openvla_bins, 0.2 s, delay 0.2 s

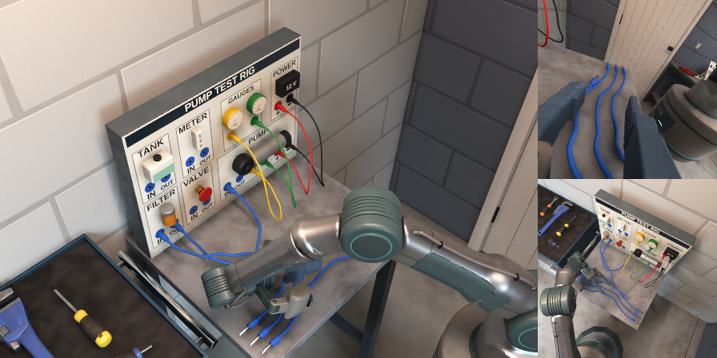R 107 201 1358, 84 -11 54, 51 52 -69, 62. Base. Camera 2057, 0 -70 -71

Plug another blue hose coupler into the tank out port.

139 111 151 128 128 130 91 128 128 128
